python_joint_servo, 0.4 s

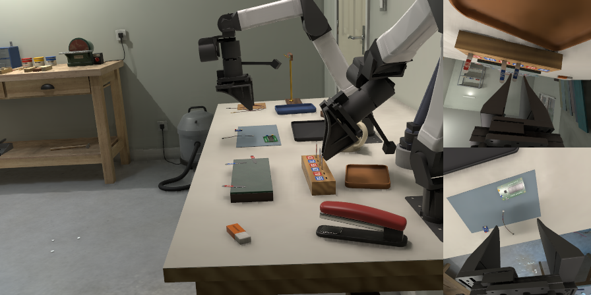R joints 0 28 72 83 89 3, 398 -296 916, -5 3 -100, 6 100 2, 75. L joints 73 -14 138 36 139 65, 231 92 866, 79 1 -61, -2 100 -1, 22. Camera 392 1105 1184, 7 -96 -27, -100 -6 -7
right.servo_j([-0.007, 0.484, 1.251, 1.456, 1.545, 0.055])
right.gripper.move(0.075)
left.servo_j([1.276, -0.249, 2.411, 0.629, 2.433, 1.135])
left.gripper.move(0.022)

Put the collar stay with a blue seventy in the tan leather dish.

left.servo_j([1.325, -0.185, 2.274, 0.762, 2.367, 1.229])
